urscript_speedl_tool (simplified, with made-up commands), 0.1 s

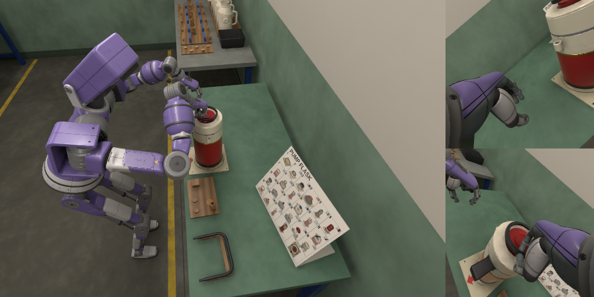R -113 785 889, -2 100 -2, 78 3 62, 0, tips 18 35 106, 19 55 107, 7 46 62, -10 43 56. L -169 888 1176, 0 100 0, -100 0 3, 33, tips 15 -22 124, 24 -71 126, 7 -71 126, -10 -41 66. Base. Camera 1122, 0 75 67, 100 0 0

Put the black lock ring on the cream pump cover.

right: speedl(in_tool([-0.004, 0.004, 0.027, -0.04, 0.02, 0.00]), a=5)
right: rq_move(255)
right: set_thumb([0.000, 0.000, 0.000])
right: set_index([0.000, 0.000, 0.000])
right: set_middle([0.000, 0.000, 0.000])
right: set_ring([0.000, 0.000, 0.000])
left: speedl(in_tool([0.000, 0.000, 0.000, 0.00, 0.00, 0.00]), a=5)
left: rq_move(167)
left: set_thumb([0.000, 0.000, 0.000])
left: set_index([0.000, 0.000, 0.000])
left: set_middle([0.000, 0.000, 0.000])
left: set_ring([0.000, 0.000, 0.000])
set_base([0.000, 0.000, 0.00])
